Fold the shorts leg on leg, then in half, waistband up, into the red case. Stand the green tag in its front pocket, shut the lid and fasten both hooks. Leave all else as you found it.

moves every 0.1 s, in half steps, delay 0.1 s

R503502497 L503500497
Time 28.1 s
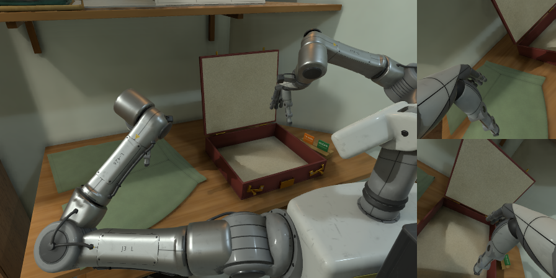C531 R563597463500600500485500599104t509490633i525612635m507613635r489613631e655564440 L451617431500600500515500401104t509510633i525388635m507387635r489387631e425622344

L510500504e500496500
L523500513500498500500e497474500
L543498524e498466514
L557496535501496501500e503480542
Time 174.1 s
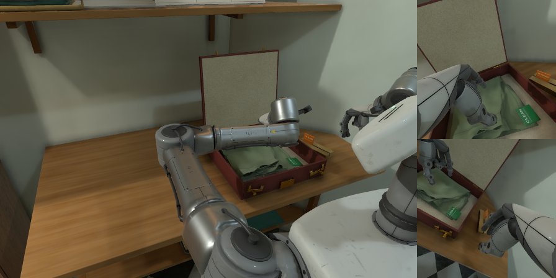C531 R630617457500600500468500595027t515529634i525573635m507572635r489543571e707561378 L566627469529593522540509409046t512492634i516406635m507453580r489456571e479596403

R516496503t499492500i500508500m500508500 L548540500505496494500t500501500
L545544500505496494500t500499500i500501500e532536507
L545548500504496493500e534534506
L545552500504496493500i500501500
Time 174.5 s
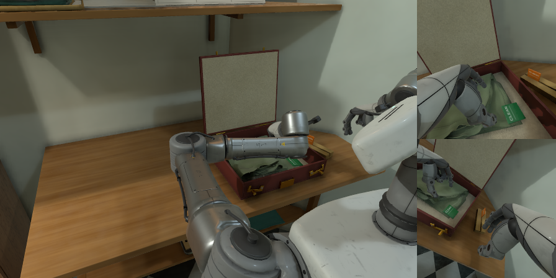C531 R632616457500600500468500595042t514522634i525580635m507580635r489543571e708561377 L575635469532591525543510410047t512492633i516406635m507453580r489456571e485602405

L540550500504498493500i500501500
L534546501502498494500
L528536498501498496500t500499500
L520524499503498497500
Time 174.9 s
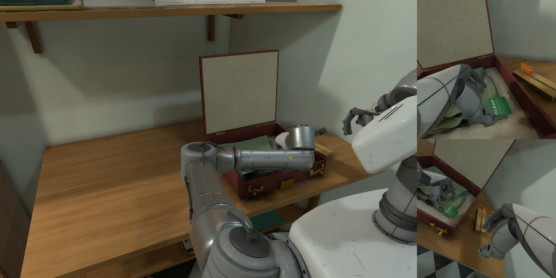C531 R632616457500600500468500595043t514521634i525580635m507580635r489543571e708561377 L583646470536589527545509411046t512492633i516407635m507453580r489456571e492610405

L510512498
hold
hold
hold
hold
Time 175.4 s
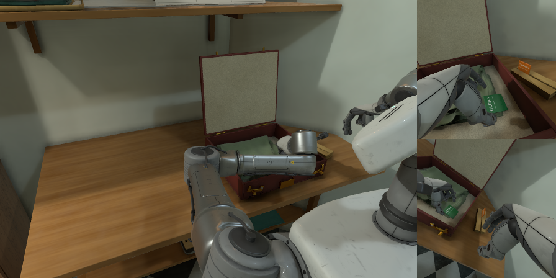C531 R632616457500600500468500595043t514521634i525580635m507580635r489543571e708561377 L585649470536589528545509411045t512491633i516407635m507453580r489456571e494613405

hold
hold
L499498499
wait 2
L501500499
hold
L501504499t500495500i500505500m500500499r500500499
L501508499t500499500i500502500m500500501r500500501
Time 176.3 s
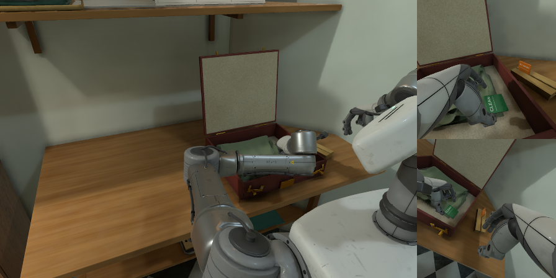C531 R632616457500600500468500595043t514521634i525580635m507580635r489543571e708561377 L585649470536589528545509411045t512491633i516407635m507453580r489456571e494613405

L501510499t500497500i500503500m500500501r501500500
L501510499t500500501i500499500r500500501e499504499
L503510497e499502499
L501510496t500501500i500501500
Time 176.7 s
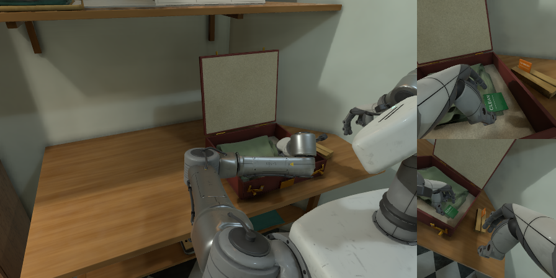C531 R632616457500600500468500595043t514521634i525580635m507580635r489543571e708561377 L585651470536589528546510411041t512489634i516410635m507453581r489456571e494614405

L500510497t500496500i500506500m500500499r500500499
L501510499t500503500i500501500r500500499
L501510499t500501500
L501510499t500499500i500498500
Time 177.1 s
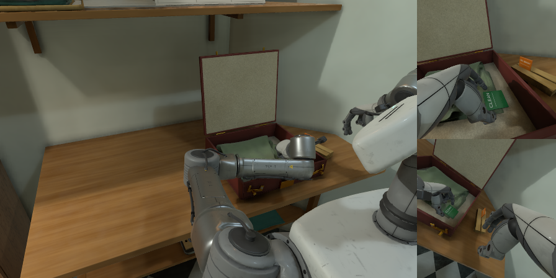C531 R632616457500600500468500595043t514521634i525580635m507580635r489543571e708561377 L585653470536589528545509411039t512488634i516413635m507453580r489456571e494615405

L501510499r500500501
hold
Lt500496500i501507500r500500499
L500504500t500489499i501514499m500500497r500500497
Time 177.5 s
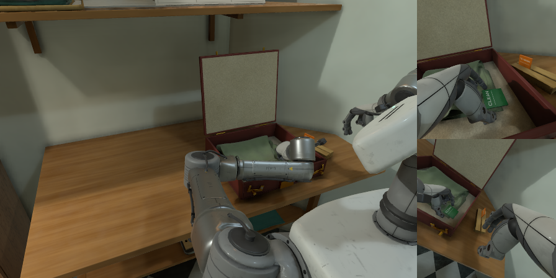C531 R632616457500600500468500595043t514521634i525580635m507580635r489543571e708561377 L585655470537589528545509411039t512487634i516411635m507453580r489456572e494617404

Lt500484498i501517498r500500497
Lt501488499i501509499m500500497r500500497
Lt500496500i500502500m500500497r500500497
Lt500501500i499498500m500500497r500500497
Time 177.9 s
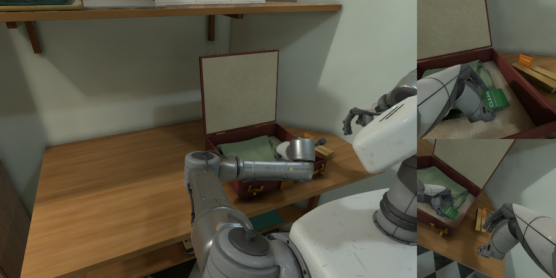C531 R632616457500600500468500595043t514521634i525580635m507580635r489543571e708561377 L585655470537589528545509411030t513483634i517421635m507453577r489456568e494617404

L500500500t500499500i499500500m500500499r500499499
L501496499m500500502r500500502
Lm500500503r500500503
Lm500500503r500500503
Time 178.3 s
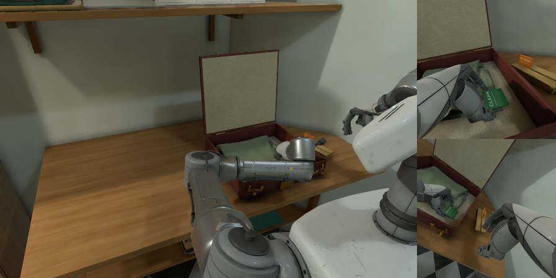C531 R632616457500600500468500595043t514521634i525580635m507580635r489543571e708561377 L585655470537589528545509411031t513483634i516419635m507453575r489456566e494617404

L501498499r500500502
hold
Lt500498500i500503500m500500501
Lt501493499i501507499m500500499r500500499
Lt501492499i501508499m500500497r500500497
Lt501492499
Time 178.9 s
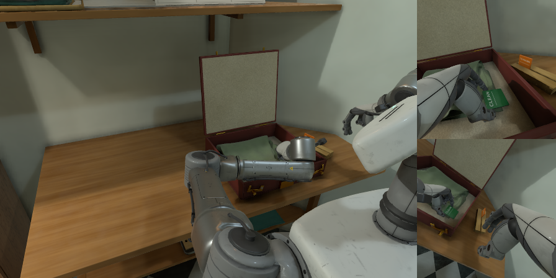C531 R632616457500600500468500595043t514521634i525580635m507580635r489543571e708561377 L585655470536589528545509411030t513483634i516420635m507453578r489456569e495617404

Lt501492499m500500497r500500497
Lt501492499m500500497r500500497
Lt501493499i501508499m500500497r500499497
Lm500500497r500499497
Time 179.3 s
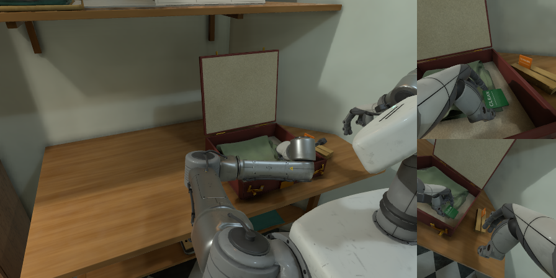C531 R632616457500600500468500595043t514521634i525580635m507580635r489543571e708561377 L585655470536589528545509411029t513482634i516420635m507453574r489456565e495617404

hold
Lt500492500m500499498r500499499
L501494499
L501490499
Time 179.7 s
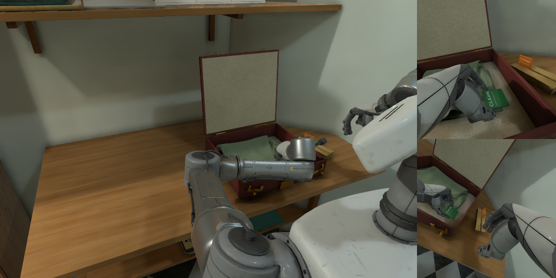C531 R632616457500600500468500595043t514521634i525580635m507580635r489543571e708561377 L585654470536589528545509411030t513482634i517421635m507452570r489454562e495616404

L501484499
L501482499
L500480497e497486503
L500478497e497486503
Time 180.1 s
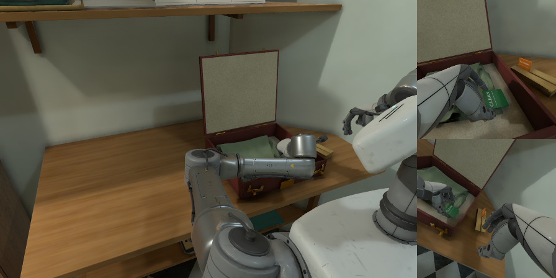C531 R632616457500600500468500595043t514521634i525580635m507580635r489543571e708561377 L585651470536589528546510411030t513482634i517420635m507452570r489454562e494614405

L501478499e500488503
L501482499e499490501
L501488499
hold
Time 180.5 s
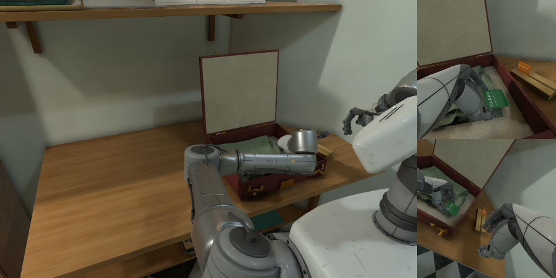C531 R632616457500600500468500595043t514521634i525580635m507580635r489543571e708561377 L585647470536589528545510411030t513482634i517420635m507452570r489454562e494612405

hold
hold
L500490497503502503500
L498480496502506507500
L498472496502508510500
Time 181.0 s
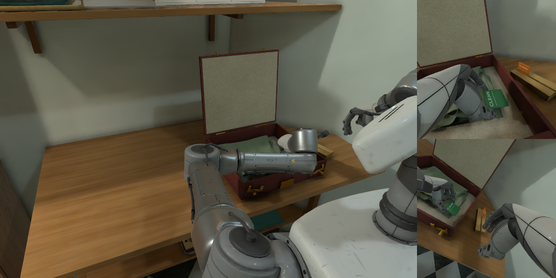C531 R632616457500600500468500595043t514521634i525580635m507580635r489543571e708561377 L585647470536589529545511411030t513482634i517420635m507452570r489454562e494611405

L498464493504512514500
L497458492504514517500
L497458492504514517500e492454503
L498460490504516517500
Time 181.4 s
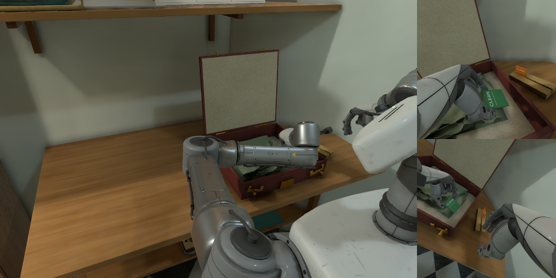C531 R632616457500600500468500595043t514521634i525580635m507580635r489543571e708561377 L584639469529591528536517408030t513482634i517420635m507452570r489454562e493604406

L496462489505516518500
L495468488505516518500
L495474488504516520500
L495480488504518522500
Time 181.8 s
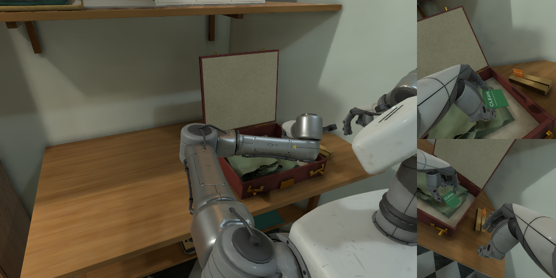C531 R632616457500600500468500595043t514521634i525580635m507580635r489543571e708561377 L583631467520594529522524405030t513482634i517420635m507452570r489454562e492595407

L496482486506522524500
L496484483506524527500
L495484482507524528500e493462496
L496486480507524528500e491458495
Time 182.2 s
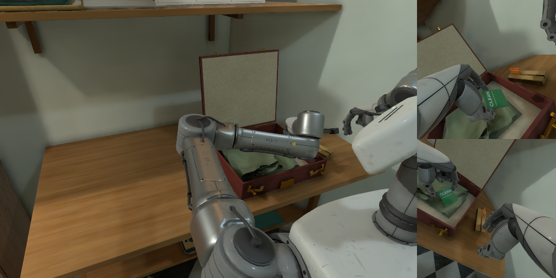C531 R632616457500600500468500595043t514521634i525580635m507580635r489543571e708561377 L581628464507595530502530405030t513482634i517420635m507452570r489454562e490588406

L494486479506524527500
L493488478506524527500
L494488476507524528500
L494492473507522528500
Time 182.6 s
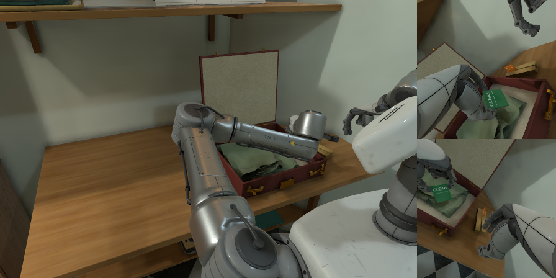C531 R632616457500600500468500595043t514521634i525580635m507580635r489543571e708561377 L579625460493593536477534409030t513482634i517420635m507452570r489454562e488579405

L494494473506522527500
L493496475506522524500
L496496478506520521500
L495498482504514517500
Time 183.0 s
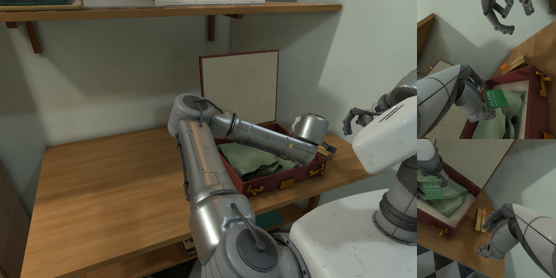C531 R632616457500600500468500595043t514521634i525580635m507580635r489543571e708561377 L577623455482588543455532417030t513482634i517420635m507452570r489454562e487573403

L496500486502510513500
L499500492
Le501494499
hold
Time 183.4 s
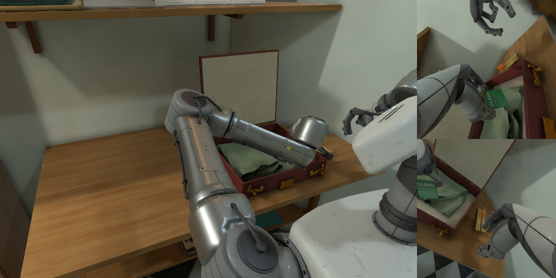C531 R632616457500600500468500595043t514521634i525580635m507580635r489543571e708561377 L576623453477585547445529421030t513482634i517420635m507452570r489454562e486570403

hold
L501498490502504504500
L500500482503508508500
L500500470502510513500
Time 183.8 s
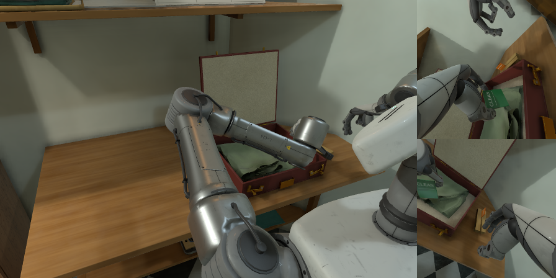C531 R632616457500600500468500595043t514521634i525580635m507580635r489543571e708561377 L576623452477585548444528422030t513482634i517420635m507452570r489454562e486569402

L498500463502512515500
L498502460505516518500
L496504459506518521500
L498504460504518522500
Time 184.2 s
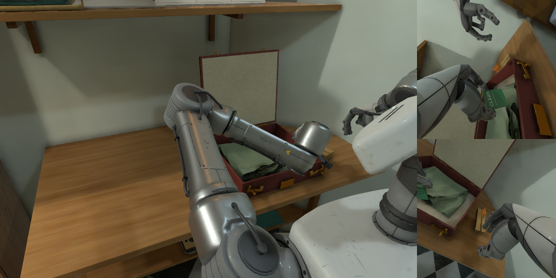C531 R632616457500600500468500595043t514521634i525580635m507580635r489543571e708561377 L575623445472580553434524429030t513482634i517420635m507452570r489454562e486566401

L498504463504518522500e502478494
L499506467506518521500e505478494
L500506470504518520500
L500506476503518521500
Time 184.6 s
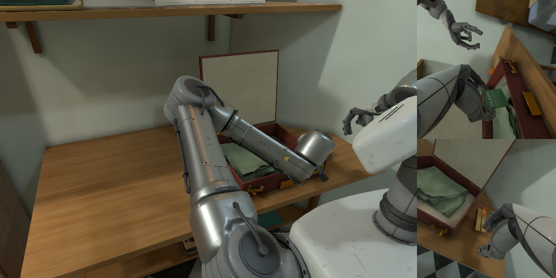C531 R632616457500600500468500595043t514521634i525580635m507580635r489543571e708561377 L574624438468573561421515440030t513482634i517420635m507452570r489454562e487561400

L499506480504518522500
L500508484504516520500
L501510490504514517500
L501512496502508510500
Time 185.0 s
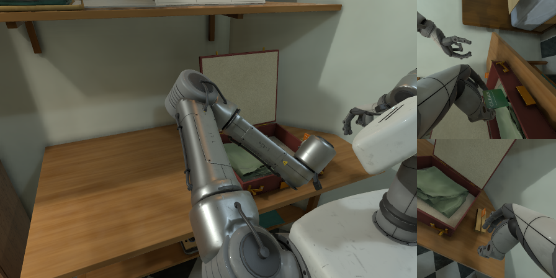C531 R632616457500600500468500595043t514521634i525580635m507580635r489543571e707561377 L573626434466565567412503452030t513482634i517420635m507452570r489454562e488557399

L501514499
L501520499
L501526499
L501526499
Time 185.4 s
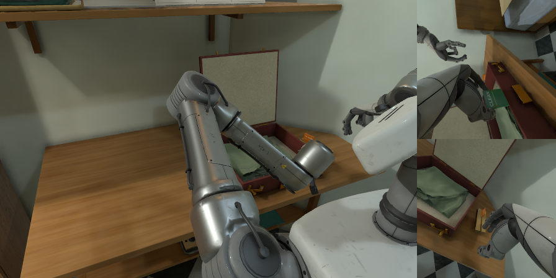C531 R632616457500600500468500595043t514521634i525580635m507580635r489543571e707561377 L573630434465563569411500455030t513482634i517420635m507452570r489454562e490560401

L503524497e502518507
L503520497
L501514499
hold
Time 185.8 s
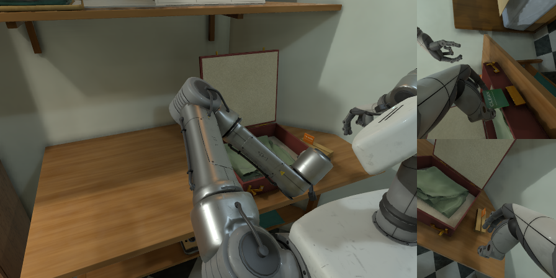C531 R632616457500600500468500595043t514521634i525580635m507580635r489543571e707561377 L573635433465563569411500455030t513482634i517420635m507452570r489454562e491563402

L501502499
hold
hold
L501500499504502501500
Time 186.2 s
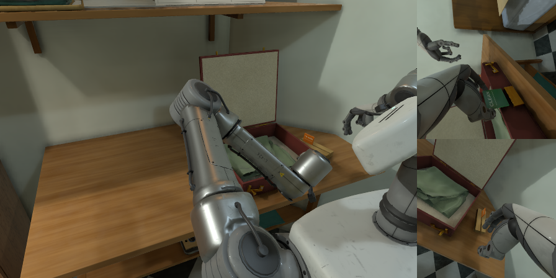C531 R632616457500600500468500595043t514521634i525580635m507580635r489543571e708561377 L573636434465563569411500455030t513482634i517420635m507452570r489454562e491564402

L501504499507502501500
L499508499509502502500
L499508499510504504500
L500508500513504503500
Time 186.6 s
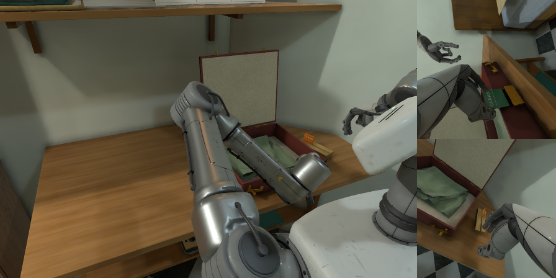C531 R632616457500600500468500595043t514521634i525580635m507580635r489543571e708561377 L573637434466559573410501457030t513482634i517420635m507452570r489454562e491566403

L500510500513504503500
L499508499510502504500
L499504499507502501500
hold
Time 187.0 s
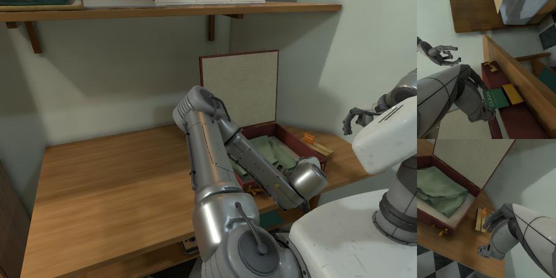C531 R632616457500600500468500595043t514521634i525580635m507580635r489543571e708561377 L573638434466552578409503459030t513482634i517420635m507452570r489454562e492569404

L501500499501500501500
hold
hold
hold
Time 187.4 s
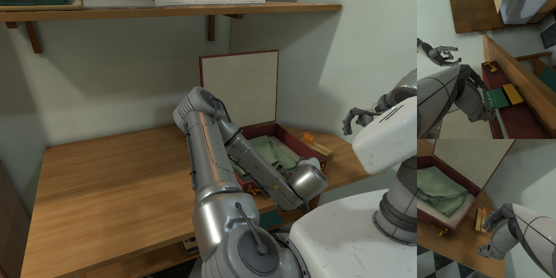C531 R632616457500600500468500595043t514521634i525580635m507580635r489543571e708561377 L573638434466551579409503459030t513482634i517420635m507452570r489454562e493569404

L504502498
L506504500499500499500
L503506500
L500510500e503504500
L501512499e504506501
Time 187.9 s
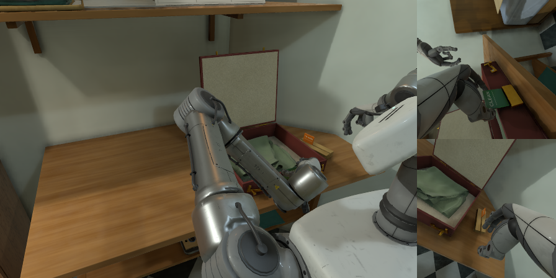C531 R632616457500600500468500595043t514521634i525580635m507580635r489543571e708561377 L573639435467552579409503459030t513482634i517420635m507452570r489454562e493570404

L501510499
L501510499
L501510499
L500510500
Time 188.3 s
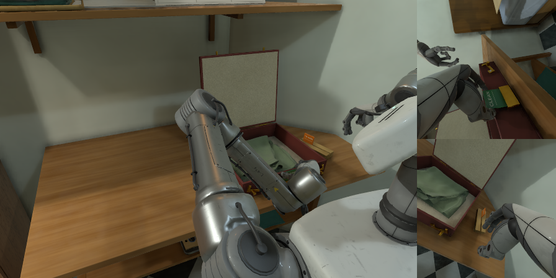C531 R632616457500600500468500595043t514521634i525580635m507580635r489543571e707561377 L573642435467552579409503459030t513482634i517420635m507452570r489454562e494572405

L500508500
L501504499
hold
hold
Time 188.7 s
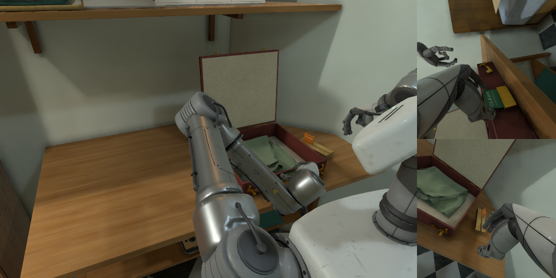C531 R632616457500600500468500595043t514521634i525580635m507580635r489543571e708561377 L573644435467552579409503459030t513483634i516420635m507452570r489454562e494573405

Lt500494499i500506499
Lt500498500i500502500
Lt500501500i500499500
hold
Lt500501500i500499500
Lt500501500i500499500
Lt499503500i500497500
